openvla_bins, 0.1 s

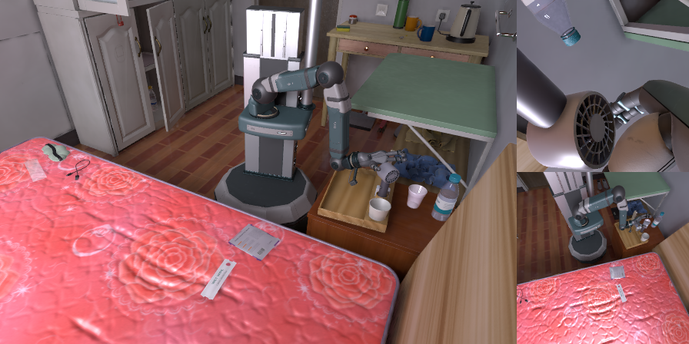R 471 -31 1241, 14 20 -97, 92 -39 5, 85, tips 15 -3 124, 22 97 125, 4 97 125. Base. Camera 906, 1 -82 -57

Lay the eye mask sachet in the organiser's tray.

127 124 127 128 128 128 225 128 128 128 128 128 128 128 128 128 128 128 128
